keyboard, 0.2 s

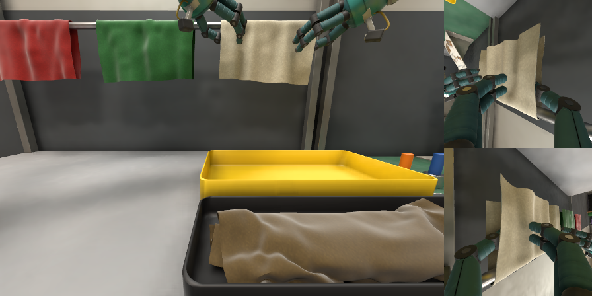R 213 -170 454, -65 39 65, -71 0 -71, 36, tips 0 -27 145, 12 26 146, -12 26 146. L 23 -187 449, 66 39 65, -70 -1 72, 36, tips 0 27 146, 12 -26 147, -12 -26 147. Base. Head 0 13. Camera 135, 0 22 98, 100 0 0

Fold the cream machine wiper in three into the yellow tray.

R> x1
